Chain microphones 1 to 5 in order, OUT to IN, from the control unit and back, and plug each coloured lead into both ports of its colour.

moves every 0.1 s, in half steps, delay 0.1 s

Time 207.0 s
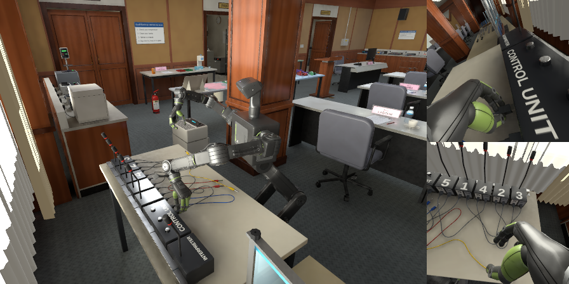C524 R443640637543587477412535468044t515517624i524576625m507577625r490541566l479539560e495618705 L456700496493598483427507568009t515465624i524440626m506442625r490457556l478458551e504624494

L496498496
L496498493
L496498493500500503500
hold
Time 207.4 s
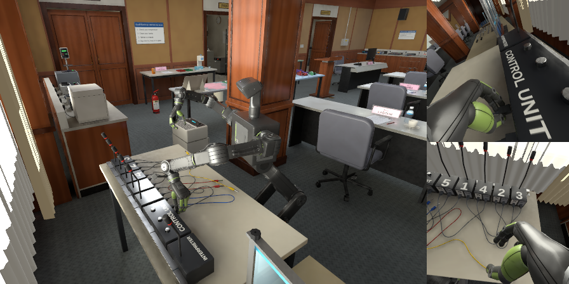C524 R443640637543587477412535468044t515517624i524576625m507577625r490541566l479539560e495618705 L454700495493598483427506568009t514465624i524440625m506441625r490457556l478458551e504625494

L499498496
L500498497500500500500
hold
Lt503479492i498511496m500510495
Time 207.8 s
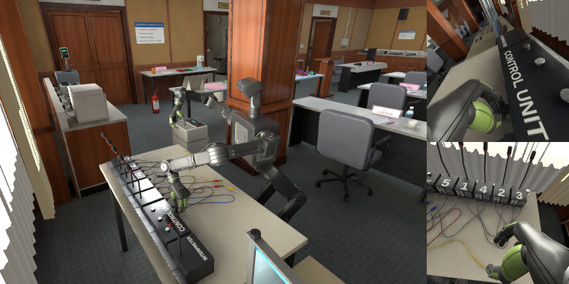C524 R443640637543587477412535468044t515517624i524576625m507577625r490541566l479539560e495618705 L454700495492598483427506569009t514465624i524440625m506441625r490457556l478458551e504625495

L500498497t504469486i497516494m499515493
L499498496t505468485i497517493m499515492
L494498494
L489498491t505468484m500516492
L483498489
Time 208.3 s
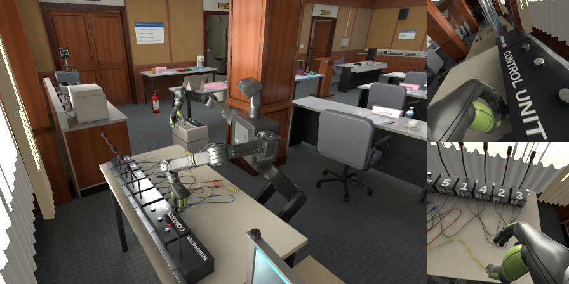C524 R443640637543587477412535468044t515517624i524576625m507577625r490541566l479539560e495618705 L453700494493598483428506569008t514464624i525440625m505442625r490457556l478458551e503625495

L482500487
L477500486
L477498486
L477496489
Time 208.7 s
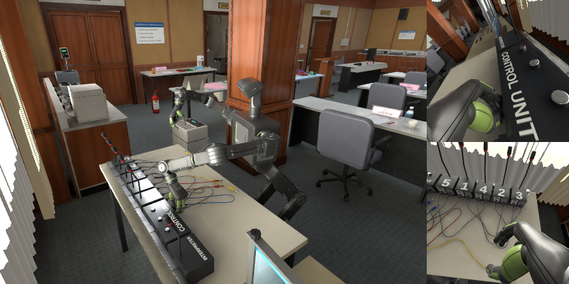C524 R444640637543587476412535468044t515517624i524576625m507577625r490541566l479539560e494618705 L452700493494598483427507568007t511462623i525440626m504440626r490457556l478458551e502627497

hold
L479500490
L483502491
L496500496
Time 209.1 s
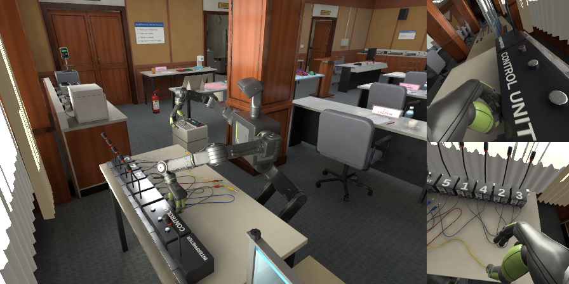C524 R444640637543587476412535468044t515517624i524576625m507577625r490541566l479539560e494618705 L451700493494598484427507568007t510461623i525439626m503439626r490457556l478458551e502627498

L508500500
L514500503
L513498504
L511498506
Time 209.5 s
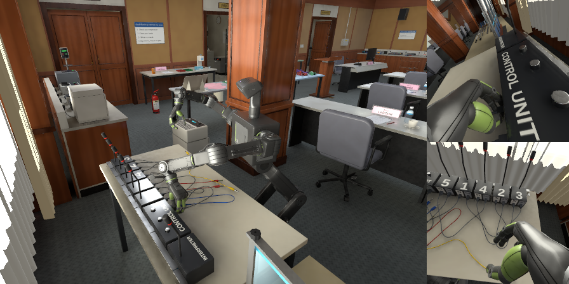C524 R443641637543587477412535468044t515517624i524576625m507577625r490541566l479539560e494618705 L452700493492598483428506569007t512462623i526440626m504440626r490457556l478458551e503625495

hold
hold
hold
L506498500t506470485
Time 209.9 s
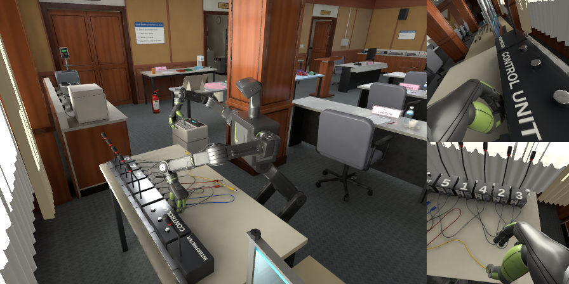C524 R443640637543587477412535468044t515517624i524576625m507577625r490541566l479539560e495618705 L452700494491598483428506569007t513463623i526440626m504441625r490457556l478458551e503625495

L500498497t504480492i497510496m501510495r500501502l500501501
Lt503502499i498496499m502495498r500501504l501501503
L504494499t503518501i499486500m502484500r500503507l501502507
L511476503t502521501i500484500m501483500r500502507l500501505
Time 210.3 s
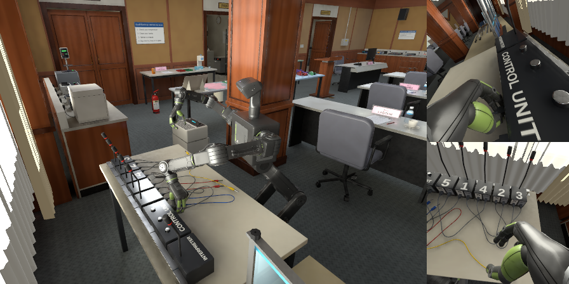C524 R443640637543587477412535468044t515517624i524576625m507577625r490541566l479539560e495618705 L452700493492598483428506569009t513464623i525439625m505440625r490458558l478459552e503626495

L521454513503502500500t501518501i499487500r500501505
L542442534506516497500t500507500i499495500m500496500l500500502
L562442554510534493500t500501500i499500500r500500502e530438470
L566464575513546490500
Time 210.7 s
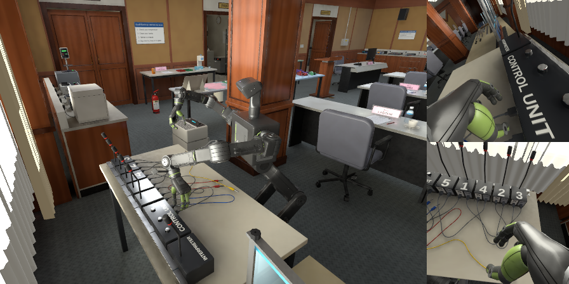C524 R443640637543587477412535468044t515517624i524576625m507577625r490541566l479539560e495618705 L457692497492599485431505572046t515484624i524423625m506423625r490460565l478461558e506619492

L563488590516550487500l501500501
L557502587514548486500
L545504571511540489500e493484518
L534506554507524493500e490476527
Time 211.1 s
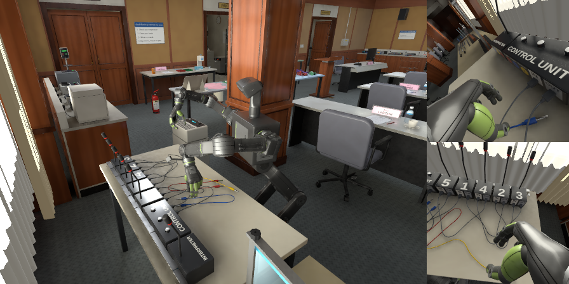C524 R443640637543587476412535468044t515517624i524576625m507577625r490541566l479539560e495618705 L470688515497600497461502592045t515483624i524424625m506423625r490460566l479461559e510612489

L525506534503510497500e490484524
L515502516
hold
hold
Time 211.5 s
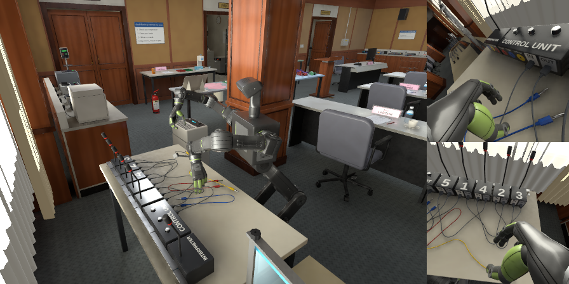C524 R443640637543587476412535468044t515517624i524576625m507577625r490541566l479539560e495618705 L476689524500600500472500596045t515483624i524424625m506423625r490460566l479461559e508608493

hold
B499500501
B491499510
B477497526
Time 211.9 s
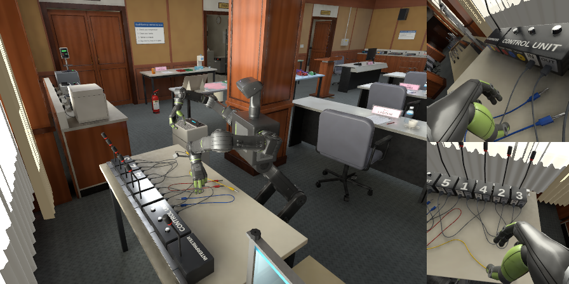C524 R443640637543587477412535468044t515517624i524576625m507577625r490541566l479539560e495618705 L476689524500600500472500596045t515483624i524424625m506423625r490460566l479461559e508608493

L507496501 B462494543
B451492554
B447492559
B451493555
